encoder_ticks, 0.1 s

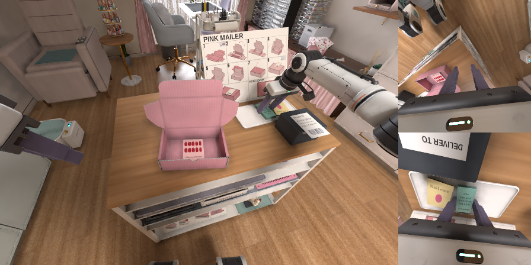R joints 75 33 -69 48 73 -72 -3, 686 -330 722, 30 8 -95, -26 97 0, 49. L joints 77 71 -45 139 98 -103 51, 344 259 911, 30 -8 -95, 26 97 0, 40. Torso joints 214. Base. Head -3 48. Camera 149 -4 1182, 67 -4 -74, -5 -100 0
2896,2425,1262,2589,2880,1226,2014,49,2924,2859,1538,3631,3165,872,2633,40,214,0,0,2048,2014,2595

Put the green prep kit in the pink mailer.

2917,2431,1269,2604,2880,1197,2021,47,2924,2859,1538,3631,3165,872,2632,40,214,0,0,2048,2014,2594
